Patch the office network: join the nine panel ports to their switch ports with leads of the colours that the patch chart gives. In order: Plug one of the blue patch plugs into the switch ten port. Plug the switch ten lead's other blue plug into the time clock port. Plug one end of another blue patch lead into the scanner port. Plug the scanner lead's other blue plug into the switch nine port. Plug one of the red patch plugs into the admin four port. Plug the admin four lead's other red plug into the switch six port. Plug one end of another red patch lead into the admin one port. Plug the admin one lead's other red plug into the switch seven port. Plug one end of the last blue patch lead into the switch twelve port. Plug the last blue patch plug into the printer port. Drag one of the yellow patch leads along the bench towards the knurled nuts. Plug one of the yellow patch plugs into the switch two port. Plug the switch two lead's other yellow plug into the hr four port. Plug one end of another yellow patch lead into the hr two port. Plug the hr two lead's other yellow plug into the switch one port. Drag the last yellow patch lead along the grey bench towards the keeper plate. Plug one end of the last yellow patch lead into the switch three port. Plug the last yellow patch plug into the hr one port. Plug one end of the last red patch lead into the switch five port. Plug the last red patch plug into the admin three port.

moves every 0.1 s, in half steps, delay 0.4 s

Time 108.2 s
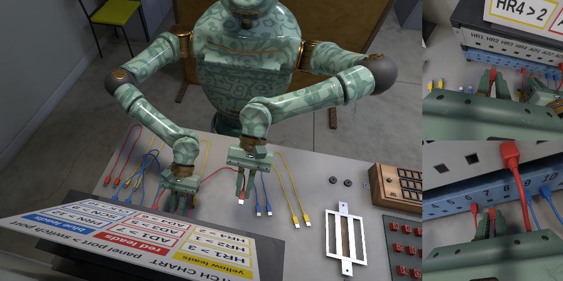C556 R471690308483565426403500522014e428633394 L519659311484571431403500522013e597602365

R496496480
R495496477e511496493
R495496477
R494496473
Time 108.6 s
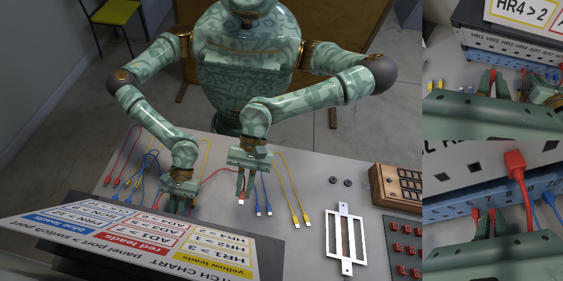C556 R471689304483565426403500522014e429633393 L519659311484571431403500522013e597602365

R494496475
R495496479
R496496484
R497496488
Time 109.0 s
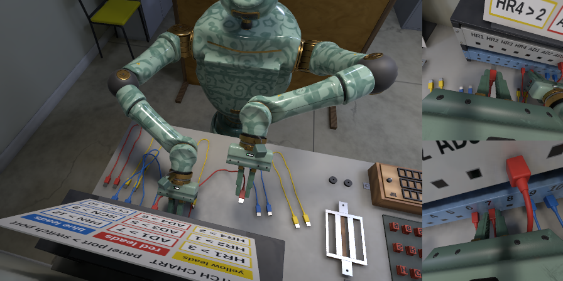C556 R470689301483566427403499523014e431633392 L519659312484571431403500523013e597602365

R498496492
hold
R500496492
hold
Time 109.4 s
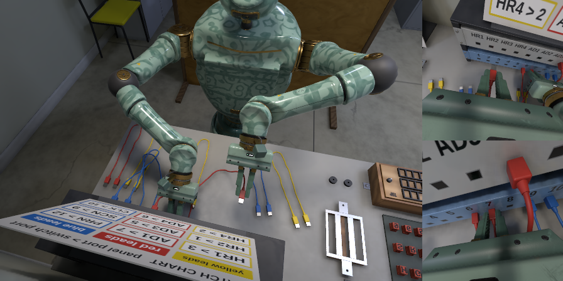C556 R470689301483566427403499523014e431633392 L519659312484571431403500522013e597602365

hold
R502496498
R502498502496500499510
R503498503498500498507
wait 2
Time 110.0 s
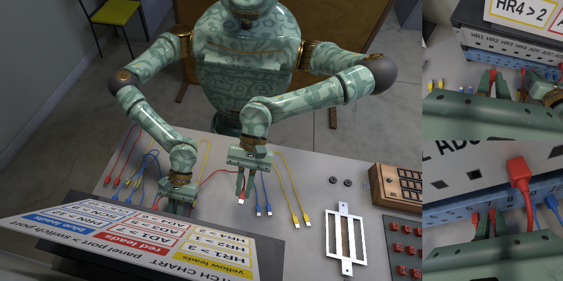C556 R470689301482565426403499523014e431633392 L519659311484571431403500522013e597602365

hold
hold
hold
R498500502
R498500500498498502479
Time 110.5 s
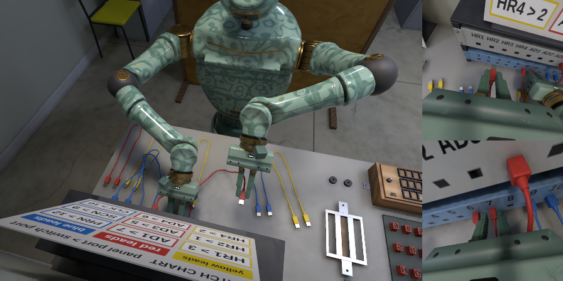C556 R470689302483565426403500523021e430633392 L519659311484571431403500522013e597602365

R498500500
hold
hold
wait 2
R499500494
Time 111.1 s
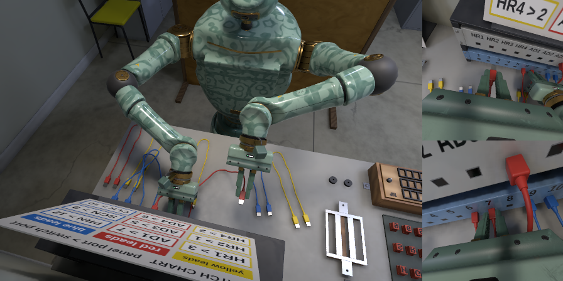C556 R470689302483564425402499522014e430633393 L519659311484571431403500522013e597602365

R497500488
R497500486
R495500489
R497500495
R498500498
R500500502
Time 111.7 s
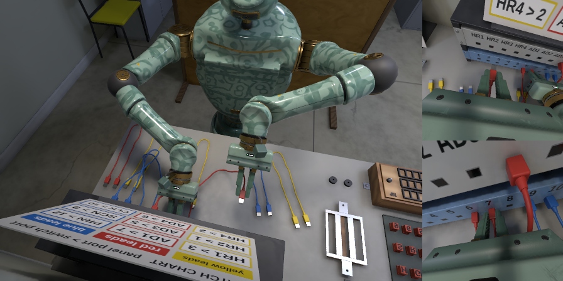C556 R470689302483565426402499522014e430633392 L519659312484571431403500522013e597602365

R501500504
hold
hold
R501498504502500500513
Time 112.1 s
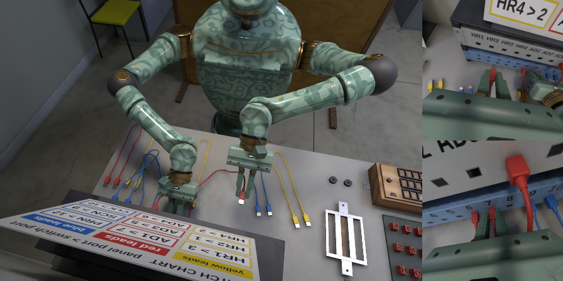C556 R470689302483564425402499522014e430633393 L519659311484571431403500522013e597602365

hold
hold
hold
R504494518
R511486547
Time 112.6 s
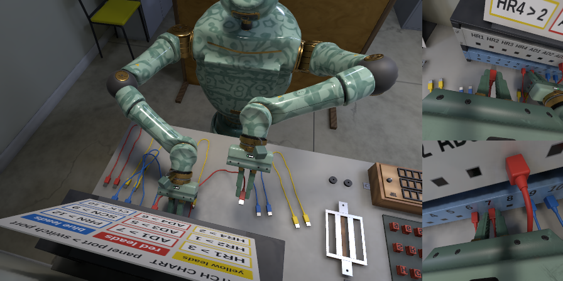C556 R470689302483564425402499522018e430633393 L519659311484571431403500522013e597602365

R515466564
R515440564
R511418551
R506404536
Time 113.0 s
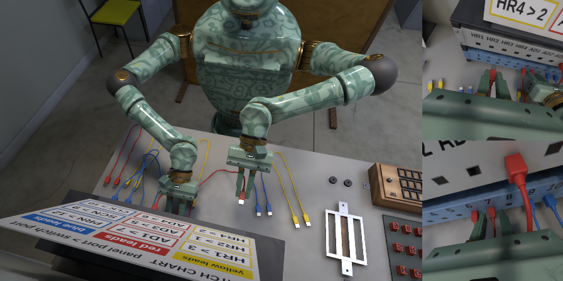C556 R470689304483564425402499522027e429633393 L519659311484571431403500522013e597602365

R489406531 L486500501498500500500
R460420534500500500500e465454547 L459500501496500501500
R433442538 L433500501494500501500
R414466538 L416502500492500502500
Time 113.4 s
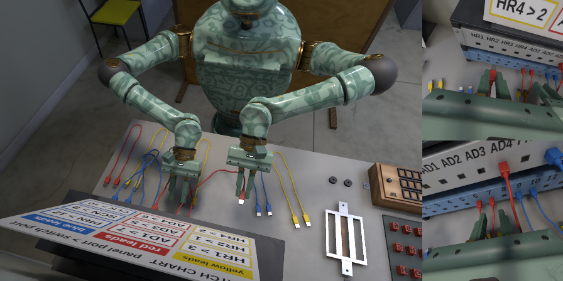C556 R473677316483564425402500522027e424625398 L519659311484571431403500522013e597602365

R415484533 L410508494490500502500
R428490526 L411512485490500502500e410520502
R454494516 L432518479
R481496508 L463522471497502503500
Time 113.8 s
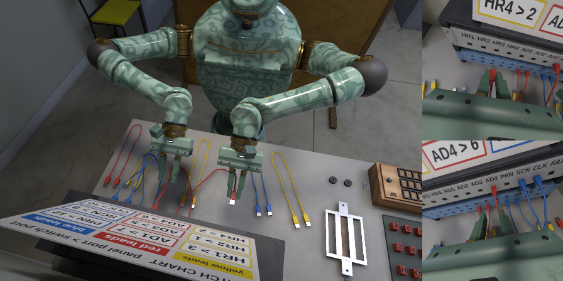C556 R465660324483564425402500522027e416615408 L511659311484569429403500522013e589602364

L488520472
L498512482
L498504492
hold
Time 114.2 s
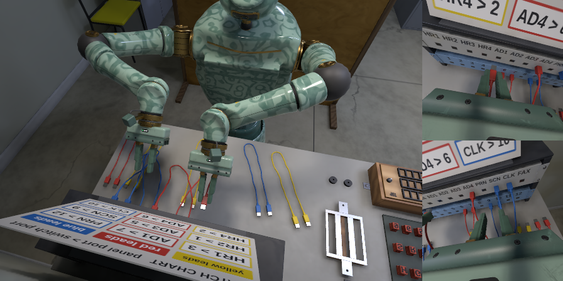C556 R450658329483564425402500522027e406618420 L493662308484565426402501522013e571607364

hold
hold
L496502493
L493504485
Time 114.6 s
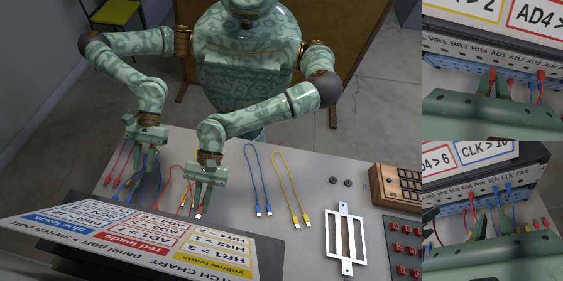C556 R450658330483564425402500522027e406618421 L491666304483564425403500523013e569611363

L492502483
L494500483
L496498482
L496498482
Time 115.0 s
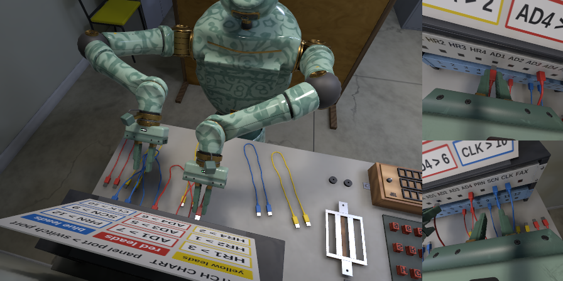C556 R450658330483564425402500522027e406618421 L490666303483564426403500523013e568612363

L497498478
L497498478
L497498478
hold
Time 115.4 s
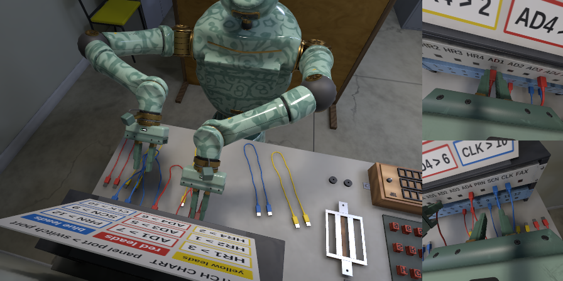C556 R450657330483564425402500522027e406618421 L489667299483565426403500523013e566614362

L500498492
L502498498
L500498500
L500498502
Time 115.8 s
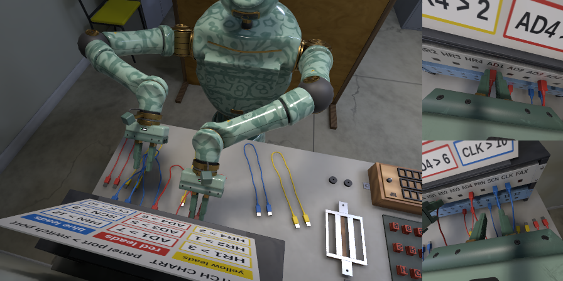C556 R450657330483564425402500522027e406618421 L488667298483566427403500523013e565616362

hold
hold
L500498502500500500513
hold
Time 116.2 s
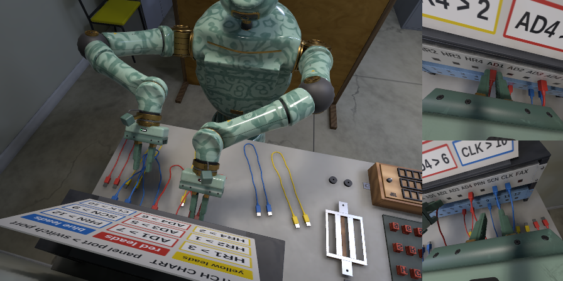C556 R449658330483564425402500522027e406618421 L488667298483565426403500523013e566616362

hold
hold
L505488513
L510470537
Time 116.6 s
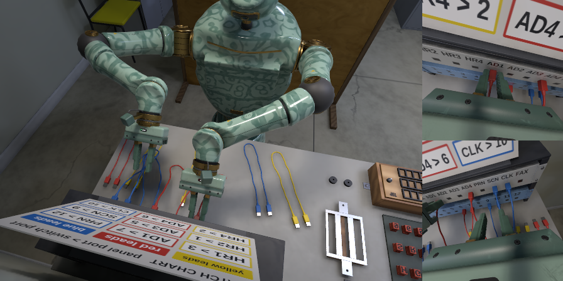C556 R449658329483564425402500522027e406618421 L488667298483565426403500523027e566615362

L532464550500498500500e535450511
L563472551504496499500
R517500502 L586486546508494498500
R543502501502496500500 L596498536510492498500
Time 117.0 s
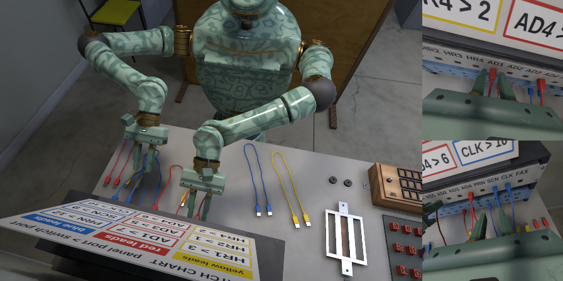C556 R449658329483564425402500522027e406618421 L489665300483565426403500523026e566614362

R572502502506494499500 L601502531510492498500
R595502503508494498500 L601502531510492498500
R607500503506492501500 L601504531510492498500e580480519
R609502502506490501500e566470446 L601504531510492498500
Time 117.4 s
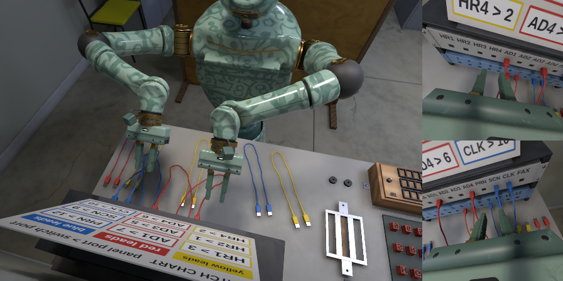C556 R452658330483564425402500522027e406618420 L503660310485567427402500520026e579604364

R607502503508492498500 L601502531510490498500
R608500504508492498500 L601502531510490498500
R610502504508490498500 L601504531510492498500
R609502502508490498500 L601504531510492498500
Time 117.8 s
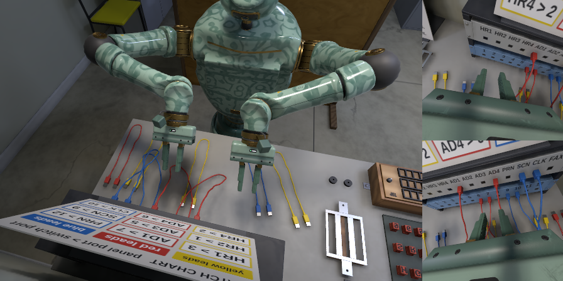C556 R473659330488568428401499516027e416613409 L525660316490571430401500514026e598600367

R607502503508492498500 L601502531510492498500e594534534
R608502504508492498500 L602502532510492500500e593544539
R607506503506490499500 L599504531510492500500e588548544
R605512503504490499500 L595502530510492498500e578554544
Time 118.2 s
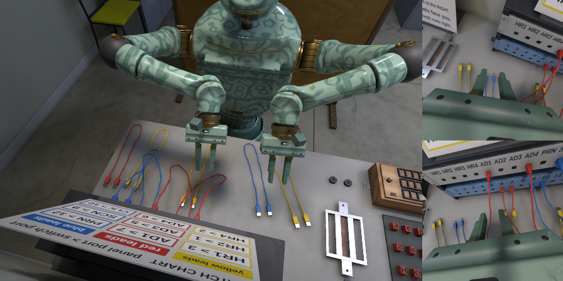C556 R497659330493573432400500509027e433608398 L547661323494576435400500508026e617599373

R595532501500492500500 L579502525508492498500
R579558497494494499500 L557502516506494499500
R552580496487496499500 L535502511
R523594495484498500500
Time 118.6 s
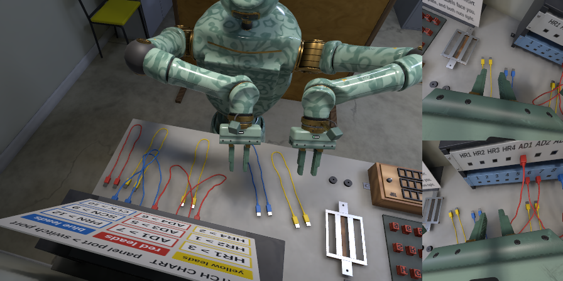C556 R521661331498576435400500503027e452607391 L569661329498580440400499503026e638608382

R505592495482498500500
R499580494484500500500
R497558497487500499500
R498534500492500500500
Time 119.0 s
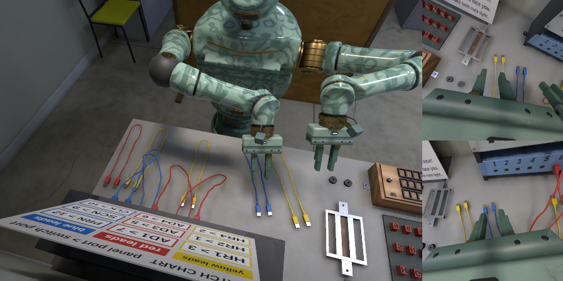C556 R537675330500573431400499500027e467614386 L580661332500582442400500500026e648616389

R498514500
R498504500
hold
hold
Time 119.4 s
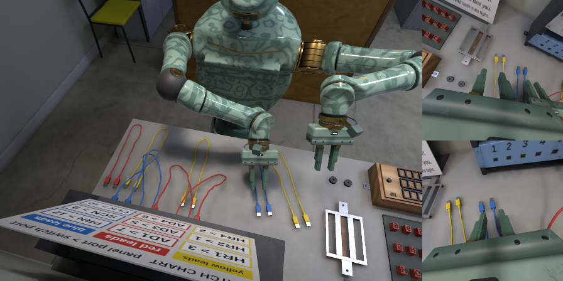C556 R537690329500565424400500499027e471624383 L580661332500582443400500500026e648616389

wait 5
R499512478
R501524457500498500500
R502528456
R503524467
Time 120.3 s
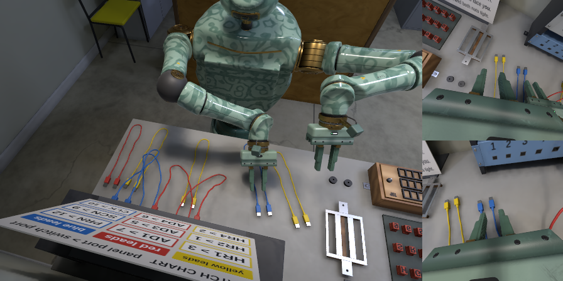C556 R537691329500564424400499499027e471626382 L580661332500582443400500500026e648616389

R503522475
R499520478 L500498502
R498516484
R500510492e506502501
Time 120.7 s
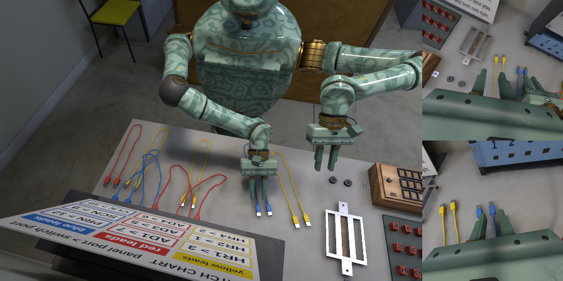C556 R537696322501565424400499499027e472631382 L580661332500582443400500500026e648616389

R502508498
R502506498
hold
hold
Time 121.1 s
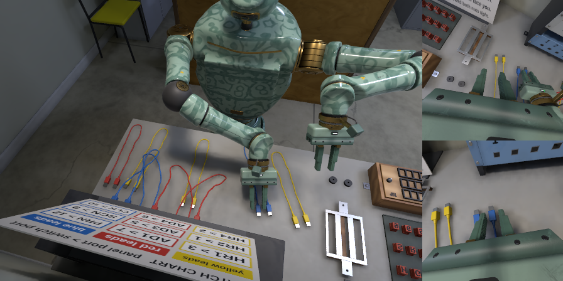C556 R537700316501564424400499498027e474635381 L580661332500582443400500500026e648616389

R500504500500500498473
hold
R502504500
hold
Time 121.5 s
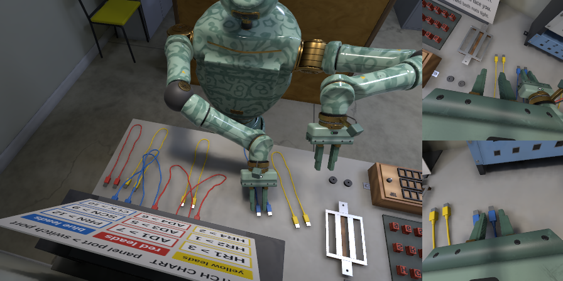C556 R537701316501564423400499498027e475635381 L580661333500582443400500500026e648616389

R503500503
R499478521
R493454543 L496498501
R477444563 L470496503498500500500
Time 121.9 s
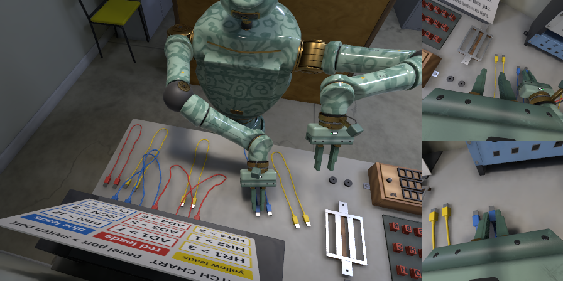C556 R537701316501564423400499498014e474635381 L580661333500582443400500500026e648616389

R461446574502500502500 L441498501
R444450572508500500500 L416500500498500498500
R432454562513502501500 L404500501496500499500
R422456553517502502500 L402510500492500502500
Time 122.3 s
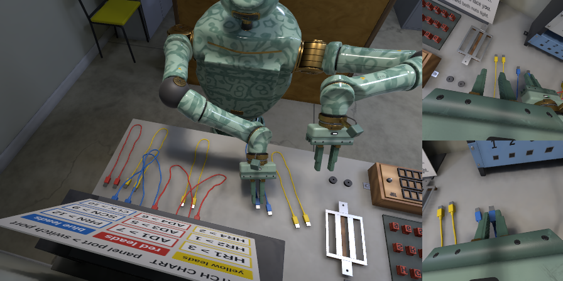C556 R536695322502564423400500498014e472631382 L579661332500582443400500499026e648615389

R414458544521500501500 L409524498490500502500
R411458543523500501500 L425550496488500501500
R415462540521502501500 L448572495484500500500
R432468534516502500500 L474588496482502500500
